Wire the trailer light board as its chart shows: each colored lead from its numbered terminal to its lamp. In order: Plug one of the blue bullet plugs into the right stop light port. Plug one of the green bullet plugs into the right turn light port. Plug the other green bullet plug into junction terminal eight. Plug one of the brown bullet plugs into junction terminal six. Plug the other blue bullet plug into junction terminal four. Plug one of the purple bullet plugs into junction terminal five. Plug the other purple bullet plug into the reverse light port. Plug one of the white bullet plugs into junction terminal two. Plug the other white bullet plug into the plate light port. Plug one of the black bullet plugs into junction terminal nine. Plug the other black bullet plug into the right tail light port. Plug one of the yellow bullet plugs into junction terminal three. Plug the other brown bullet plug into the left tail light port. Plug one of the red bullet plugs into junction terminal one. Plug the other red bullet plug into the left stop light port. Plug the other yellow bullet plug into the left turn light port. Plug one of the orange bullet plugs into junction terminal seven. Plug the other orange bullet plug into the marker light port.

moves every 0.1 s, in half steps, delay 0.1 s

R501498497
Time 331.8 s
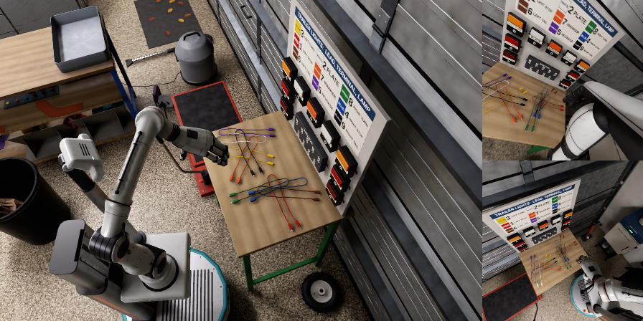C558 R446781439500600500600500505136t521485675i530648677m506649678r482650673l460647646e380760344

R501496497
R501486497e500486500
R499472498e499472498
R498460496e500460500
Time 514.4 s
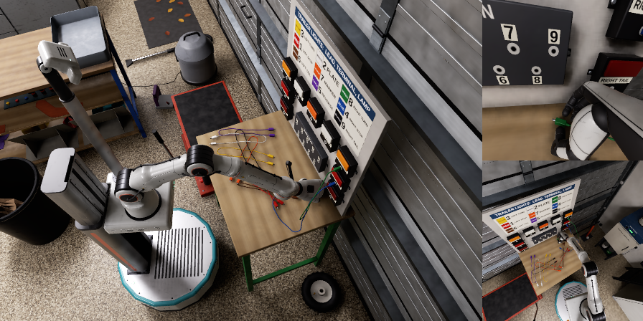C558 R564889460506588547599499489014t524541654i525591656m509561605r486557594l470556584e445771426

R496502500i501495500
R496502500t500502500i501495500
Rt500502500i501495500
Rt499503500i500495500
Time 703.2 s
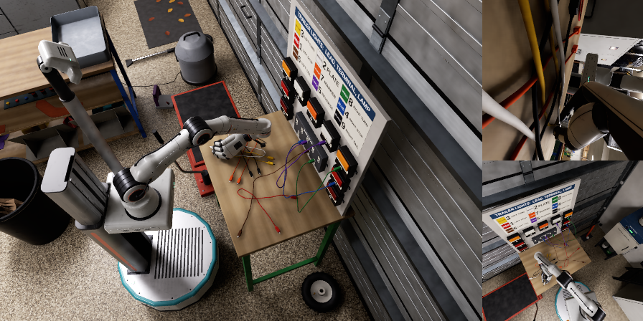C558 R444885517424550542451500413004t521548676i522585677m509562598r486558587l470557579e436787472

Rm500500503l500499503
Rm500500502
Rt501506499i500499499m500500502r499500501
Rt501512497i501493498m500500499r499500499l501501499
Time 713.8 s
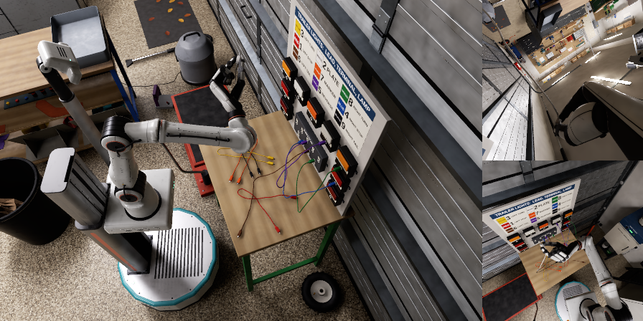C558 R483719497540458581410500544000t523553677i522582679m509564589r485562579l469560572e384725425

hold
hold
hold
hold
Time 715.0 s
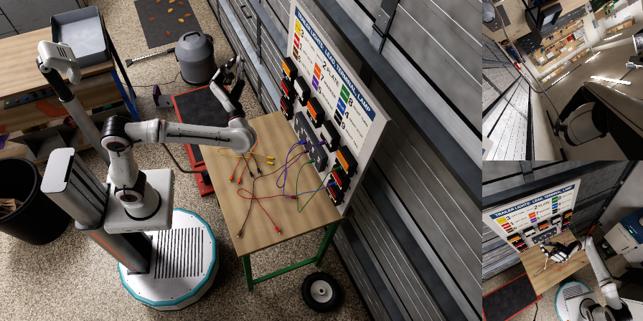C558 R483719497540457581410500544000t523553677i522582679m509564589r485562579l469560572e384725425

hold
hold
Rt500511497
hold
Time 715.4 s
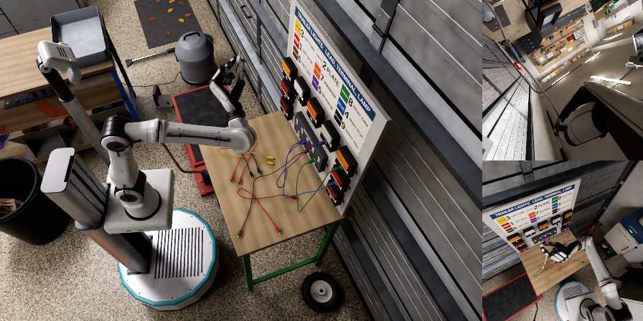C558 R483719497540457581410500544000t523553677i522582679m509564589r485562579l469560572e384725425

hold
hold
hold
hold
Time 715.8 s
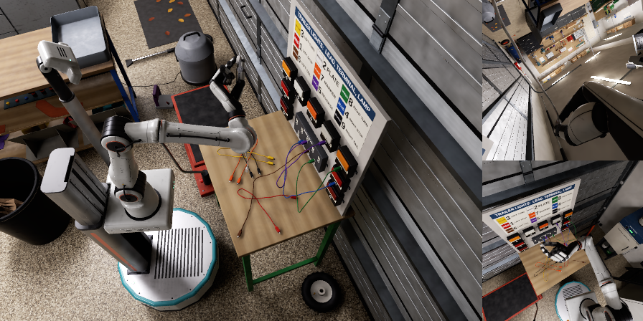C558 R483719497540457581410500544000t522553677i522582679m509564589r485562579l469560572e384725425

hold
hold
hold
hold
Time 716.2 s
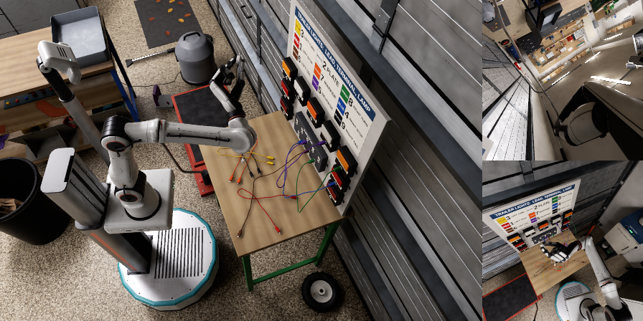C558 R483719497540457581410500544000t522553677i522582679m509564589r485562579l469560572e384725425

hold
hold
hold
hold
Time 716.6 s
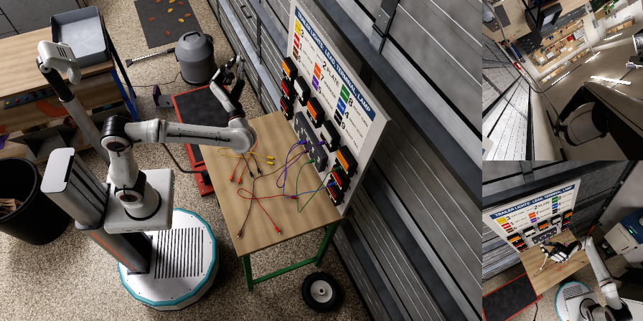C558 R483719497540457581410500544000t522553677i522582679m509564589r485562579l469560572e384725425

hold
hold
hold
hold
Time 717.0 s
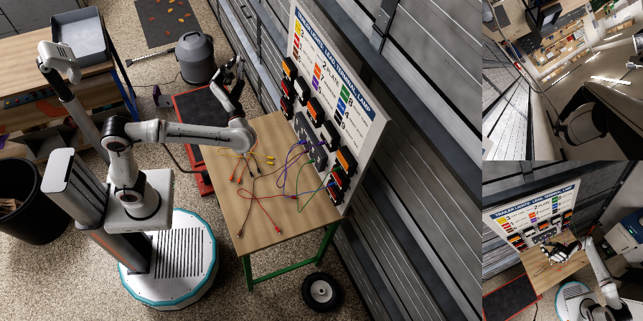C558 R483719497540457581410500544000t522553677i522582679m509564589r485562579l469560572e384725425

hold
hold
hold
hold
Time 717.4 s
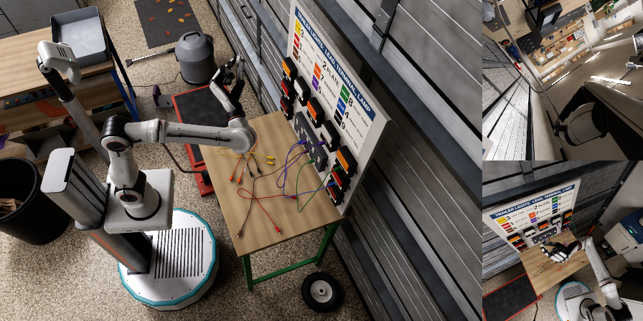C558 R483719497540457581410500544000t522553677i522582679m509564589r485562579l469560572e384725425

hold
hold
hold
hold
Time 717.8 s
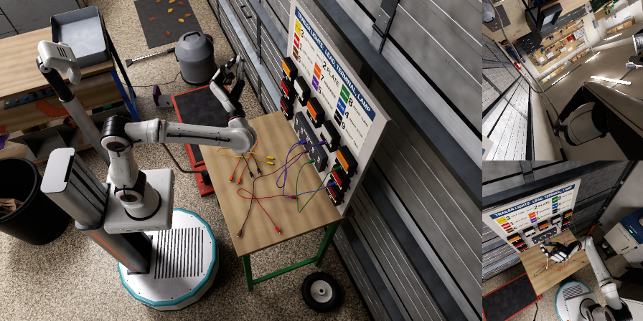C558 R483719497540457581410500544000t522553677i522582679m509564589r485562579l469560572e384725425

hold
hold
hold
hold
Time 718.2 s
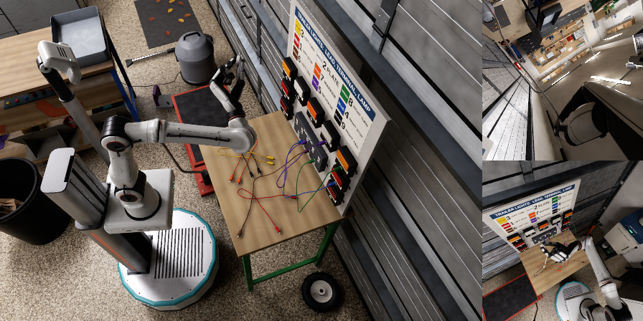C558 R483719497540457581410500544000t522553677i522582679m509564589r485562579l469560572e384725425

Rt500512496
hold
hold
hold
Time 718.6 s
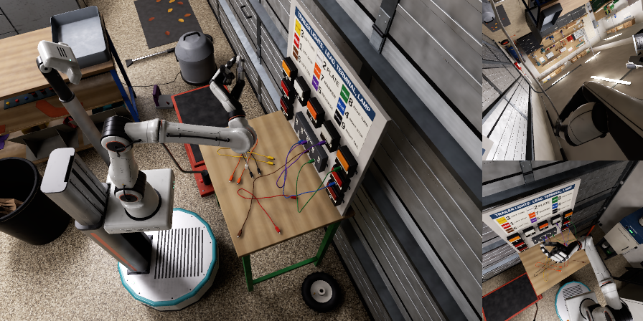C558 R483719497540457581410500544000t522553677i522582679m509564589r485562579l469560572e384725425

hold
hold
hold
hold
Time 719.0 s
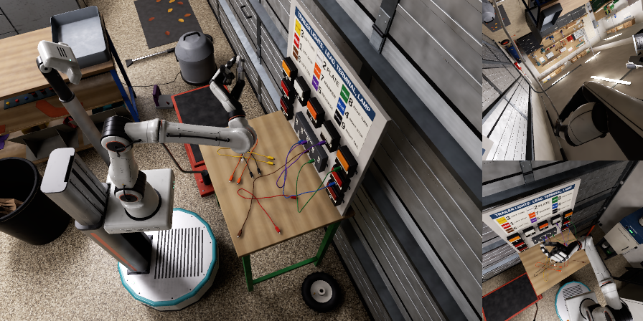C558 R483719497540457581410500544000t522553677i522582679m509565589r485562579l469560572e384725425

hold
hold
hold
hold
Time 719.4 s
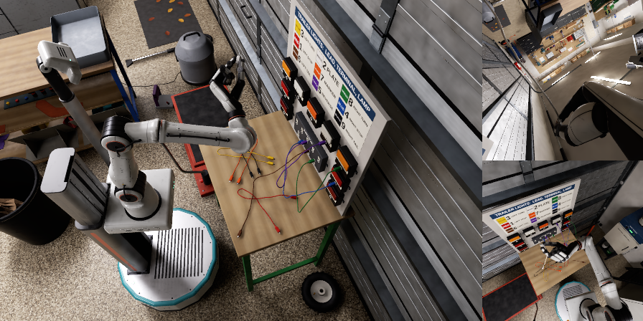C558 R483719497540457581410500544000t522553677i522582679m509565589r485562579l469560572e384725425

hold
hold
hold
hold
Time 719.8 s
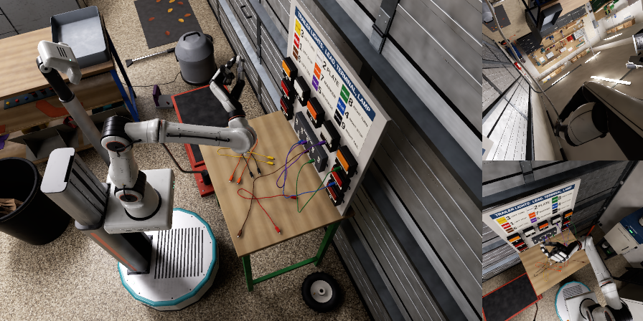C558 R483719497540457581410500544000t522553677i522582679m509565589r485562579l469560572e384725425

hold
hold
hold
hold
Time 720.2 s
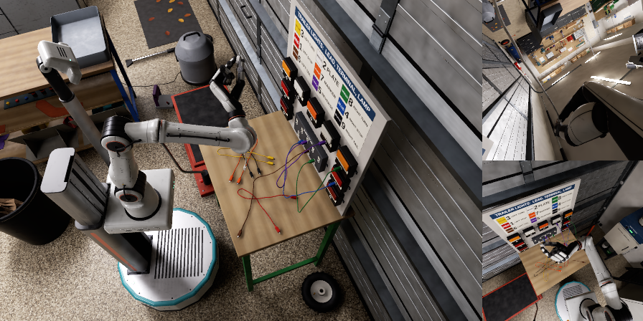C558 R483719497540457581410500544000t521553677i522582679m509565589r485562579l469560572e384725425

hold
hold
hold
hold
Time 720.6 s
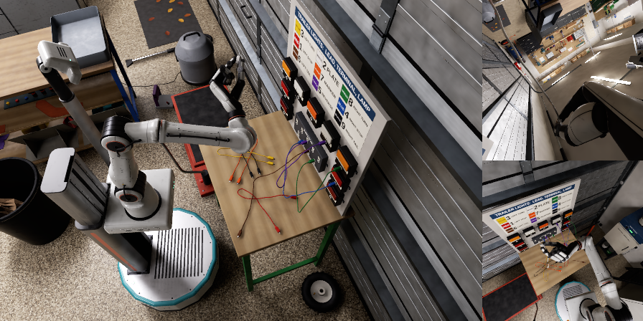C558 R483719497540457581410500544000t521553677i522582679m509565589r485562579l469560572e384725425

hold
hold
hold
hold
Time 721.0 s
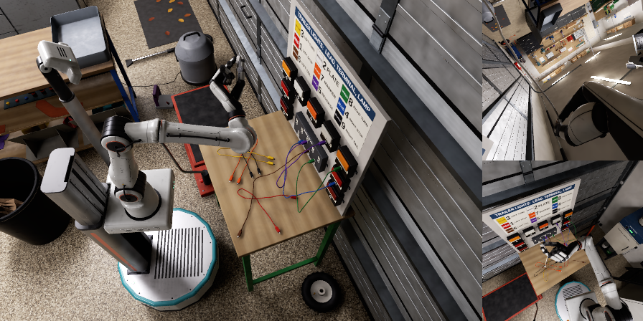C558 R483719497540457581410500544000t521553677i522582679m509565589r485562579l469560572e384725425

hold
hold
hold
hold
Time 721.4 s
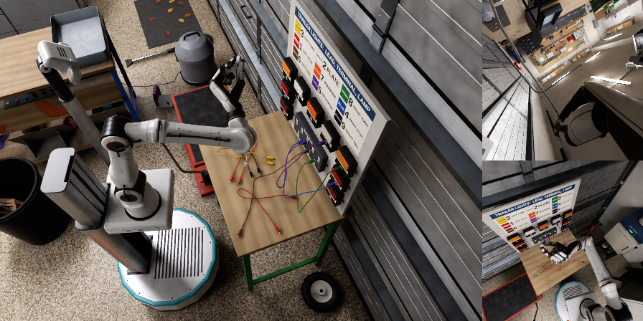C558 R483719497540457581410500544000t521553677i522582679m509565589r485562579l469560572e384725425

R518502518495510504500
R538504537493520508500
R545506547491522509500t501512496i502488496
R546506544489524510500t501514495i502486495
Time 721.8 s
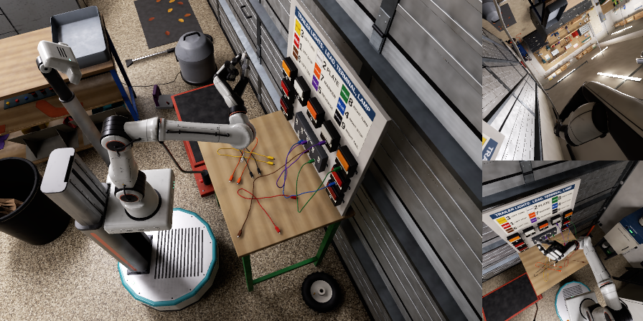C558 R489720503548462579414498552000t521553677i522582679m509565589r485562579l469560572e383725425

R545506543487524511500t502516495i503483495
R543504544489524510500t502518494i503481494
R543506544489524510500t502520493i504479493
R544506545489526510500t502522492i503477491
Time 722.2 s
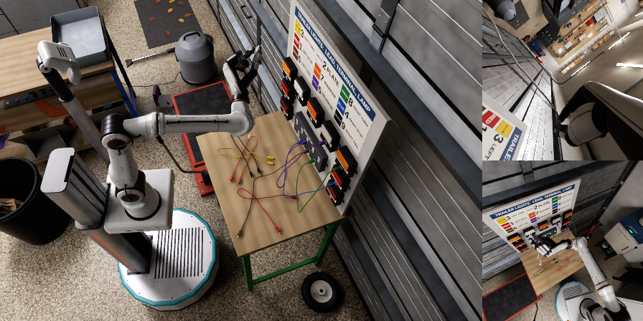C558 R501722513563471572424497565000t522554677i523582679m509565589r485562579l469560572e383725427

R544504545489526510500
R544504545489524510500
R544506545489524510500
R544506545490524511500
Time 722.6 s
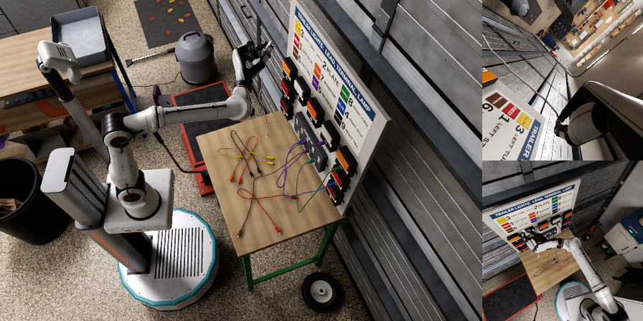C558 R512724523576481562437498577000t521554676i522581679m509565589r485562579l469560572e383725429

R544504545490524511500
R542508542491522509500
R525528524494514505500
R505554506
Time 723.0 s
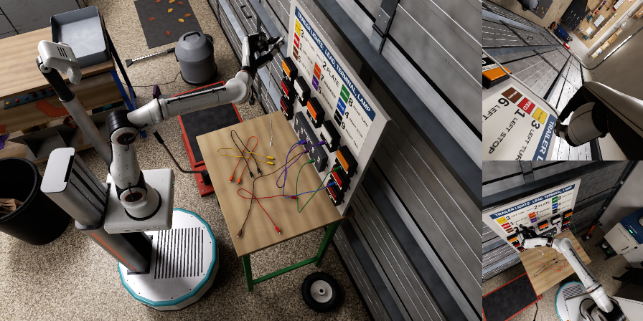C558 R522727533586491550450500587000t521554676i522581679m509565589r485562579l469560572e386726432

R490576494
R483586493t502516495i503484494
R471592490t502518494i503482493
R457592485497502504500t503520493i504480493
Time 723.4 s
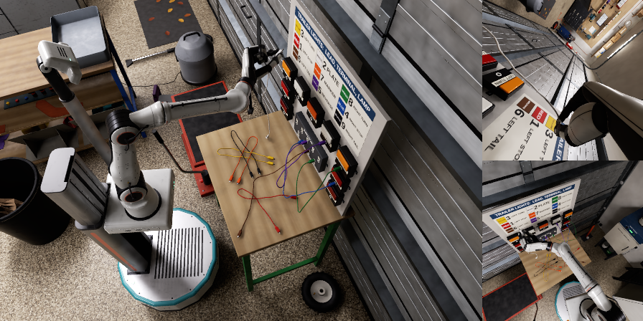C558 R520744532587491549451500587000t521553676i522582679m509565589r485562579l469560572e386726433

R446584480497504508500t503522492i504478492
R440578478496504511500
R441582475494504512500
R446582471494504512500
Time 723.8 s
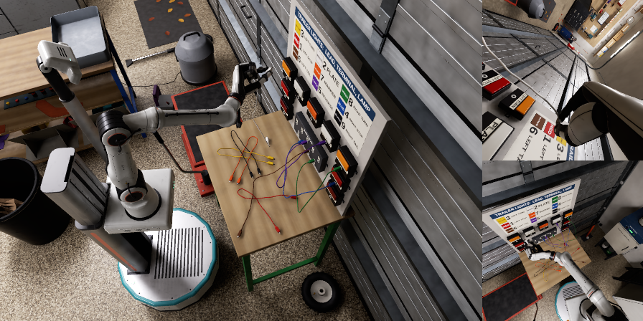C558 R509764528588497547453499588000t521554676i523582679m509565589r485562579l469560572e380725430

R451584468494502512500
R456584468493502512500
R462588467493504512500
R466590466494506512500
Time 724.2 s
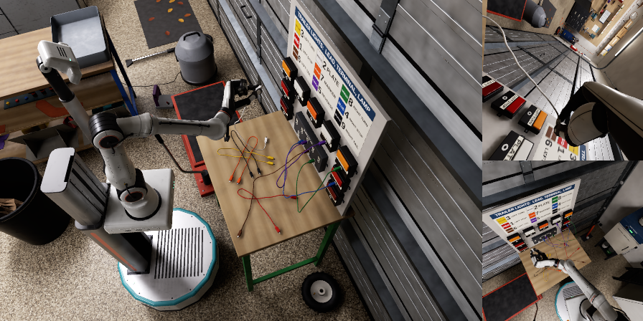C558 R499783522589506545455499589000t521554676i523582679m509565589r485562579l469560572e374724428

R475592466494504512500
R484592468494504512500
R499594470495504513500
R510594471494504512500t503519494i503480493
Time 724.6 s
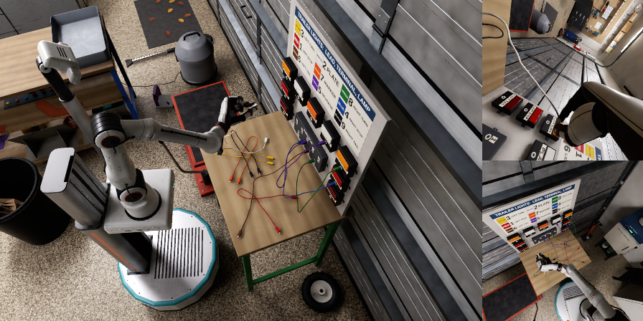C558 R494804514590515541459499591000t521554676i523582679m509565589r485562579l469560572e375724428

R525594474493504512500t503521493i503478492
R536590478494504512500t503515496i502484495
R546588480494506512500t503517495i502482494
R549584483494506512500t503515495i502484494
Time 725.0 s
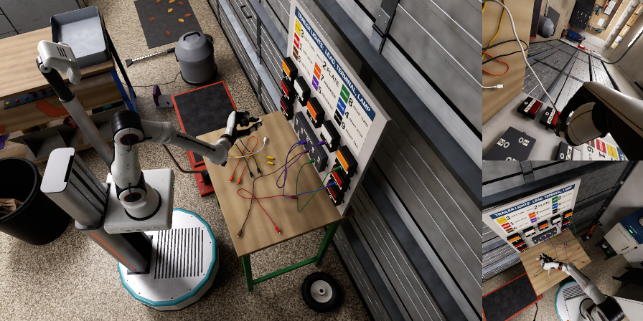C558 R501825509589524538461499592000t522554677i523582679m509565589r485562579l469560572e389727432

R556580486494504512500t503517494i503482494
R561574488494504512500t503519493i504480493
R568566494494504512500t503521492i504478492
R572556501495504509500t502522492i503477491
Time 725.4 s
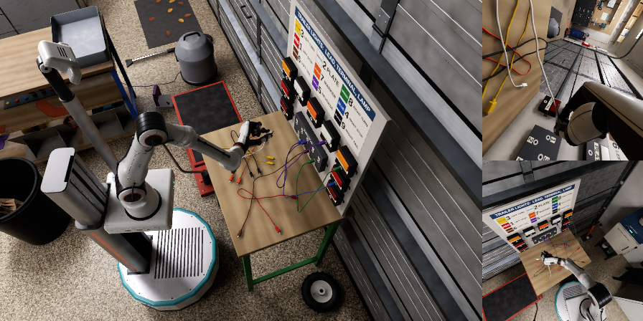C558 R514844507588533534464500593000t522554677i523582679m509565589r485562579l469560572e407734436

R571540508
R569524513499502503500t503521492
R561508517499502503500
R551500518
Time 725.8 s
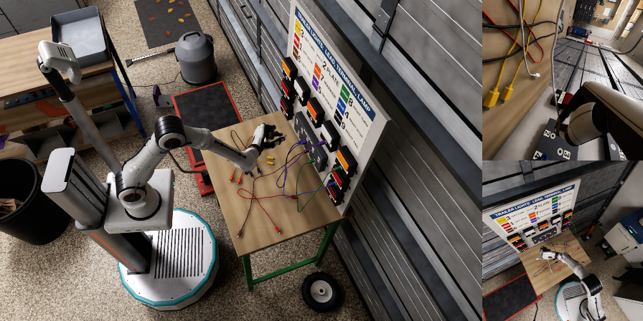C558 R530853509587537532466500594000t522554676i522582679m509565589r485562579l469560572e421744439

R543496515
R534496510
R518496505
hold
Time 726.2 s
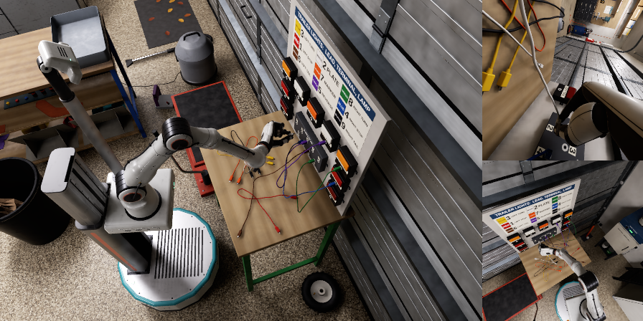C558 R539853512587538532466500594000t522554676i522582679m509565589r485562579l469560572e426749441

Rt502519494i503481493
R497494499t502512497i502487496
Rt502510497i502489497
hold
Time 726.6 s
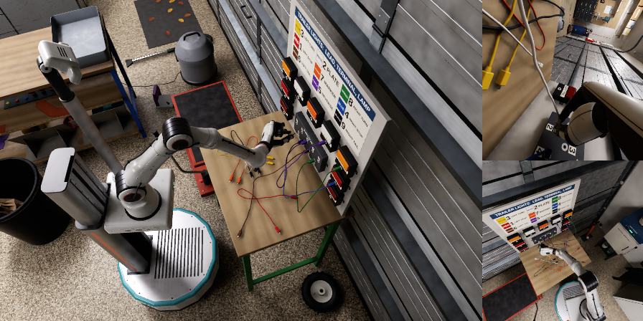C558 R539853512587537532466500594000t522553677i522582679m509565589r485562579l469560572e426749441

hold
Rt501511497
hold
hold
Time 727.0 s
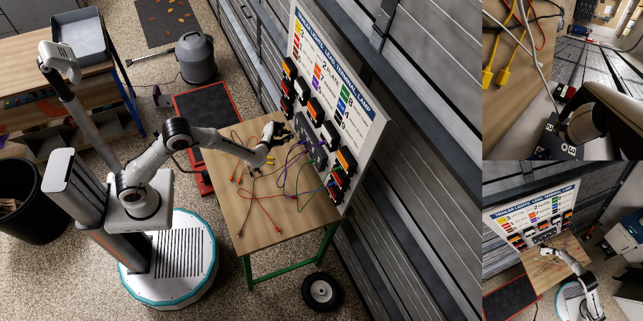C558 R539853512587537531466500594000t522553677i523582679m509565589r485562579l469560572e426749441

R504494500498498505500
R510492502494496512500
R512492503494496514500t502513496i502486495
R510494502496496515500t502516495i502484494
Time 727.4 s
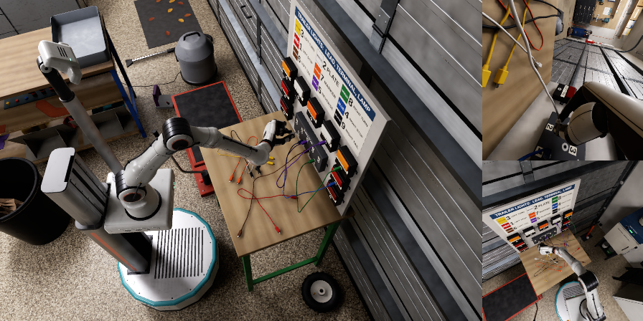C558 R540853513584543532464501593000t522553677i523582679m509565589r485562579l469560572e426749441

R509494500497496512500t502518494i503481493
R509494500496496511500t502520493i503480493
R509494500t503523492i504478492
R507496501t502516495i503484495
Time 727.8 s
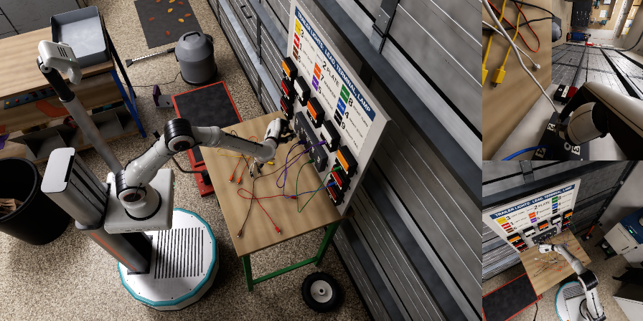C558 R543852514579551533461500592000t522554677i522582679m509565589r485562579l469560572e428751441

R505498502t502511496i502488496
R505498502
hold
R504496498t501513496i502487496
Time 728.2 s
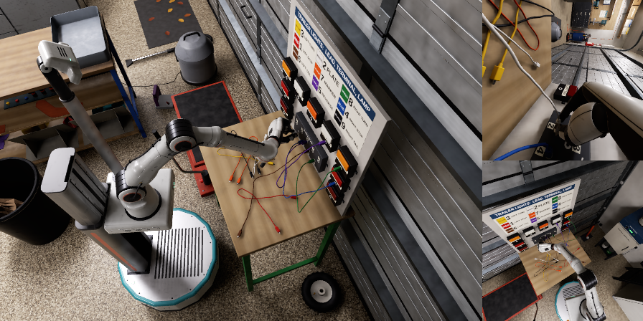C558 R544853514579551533461500592000t522553677i523582679m509565589r485562579l469560572e429752441

Rt501516495i502485495
R502498499t502518494i503482494
Rt502520493i503480493
Rt502523492i504478492
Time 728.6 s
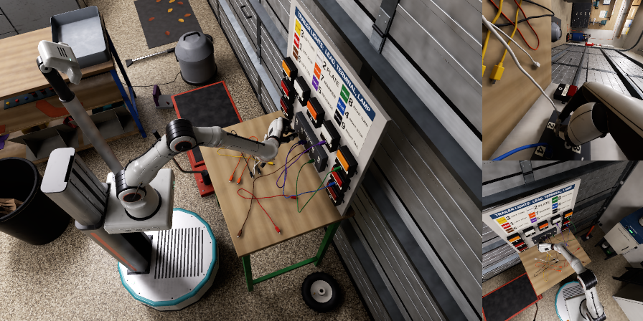C558 R544853514579551533461500592000t522553676i523582679m509565589r485562579l469560572e429752441

Rt502525491i504475490
hold
hold
R502496499t503525491i504474490
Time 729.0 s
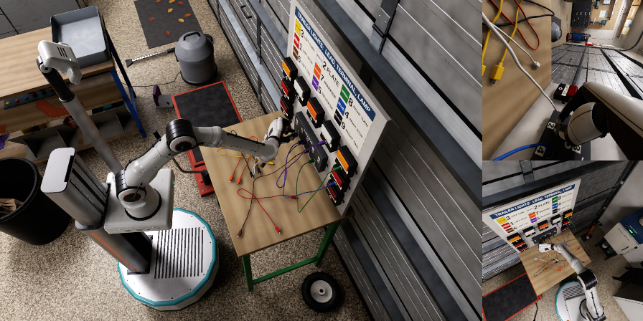C558 R544853514579551533461500592000t522554676i523582679m509565589r485562579l469560572e429752441

R504496500
R507496501
R510498502t502525491
R511498504
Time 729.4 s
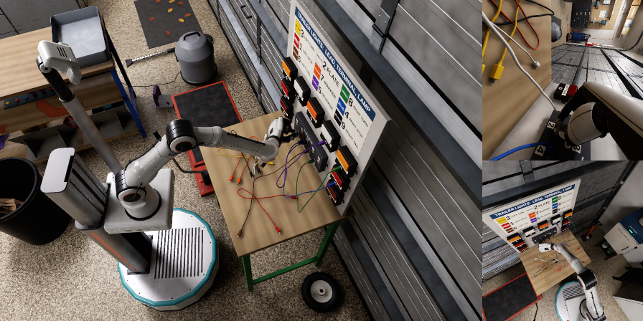C558 R545852515579551533461500592000t523554676i524582679m509565589r485562579l469560572e429752441

R513496505
R516496506
R518498505
hold
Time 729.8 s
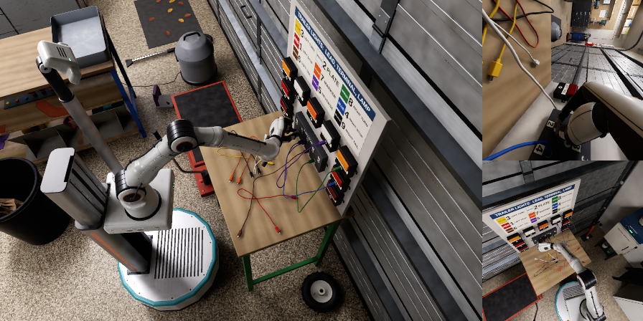C558 R546852515579552533461500592000t523554676i524582679m509565589r485562579l469560572e430753442

hold
hold
R502498499
R496498497
R494498496
